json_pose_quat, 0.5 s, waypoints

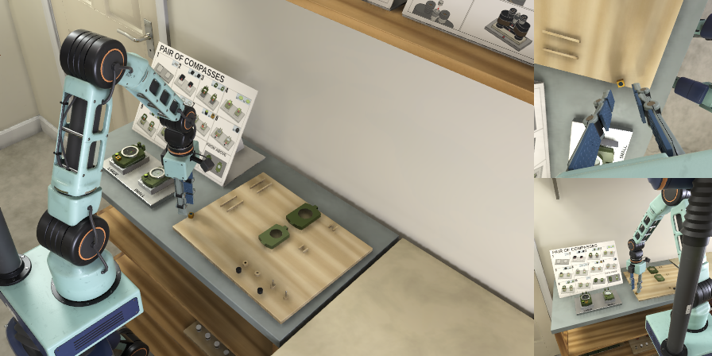R 383 108 65, 0 0 -100, -86 -50 0, 35. Base. Camera -271 -859 1147, 53 54 -65, 72 -69 2
{"arm": {"position": [0.383, 0.108, 0.065], "rotation": [0.001, 0.867, -0.498, 0.000], "gripper": 0.035}, "base": [0.000, 0.000, 0.000]}

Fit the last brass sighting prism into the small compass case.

{"arm": {"position": [0.383, 0.107, 0.038], "rotation": [0.005, 0.869, -0.494, -0.002], "gripper": 0.021}}
